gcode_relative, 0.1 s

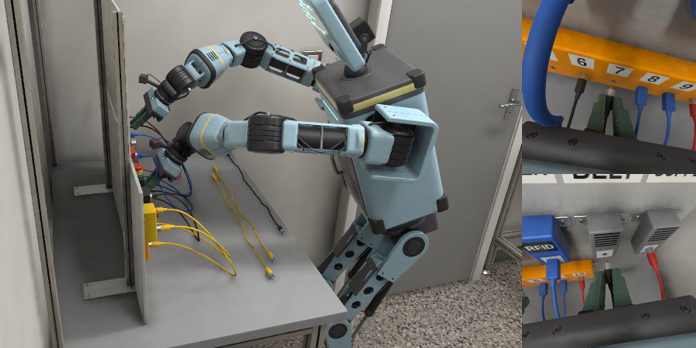R 744 -150 221, 69 -5 -72, 20 -95 25, 13. L 703 47 91, 65 13 -75, 21 -98 1, 13. Base. Camera 601 1469 848, -15 -88 -44, -99 13 7

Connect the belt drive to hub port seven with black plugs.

T1 G91 G1 X3.5 Y0.5 Z0.2 A0.0 B0.0 C0.0 S0.0
T2 G91 G1 X4.1 Y1.1 Z0.3 A0.0 B0.0 C0.0 S0.0
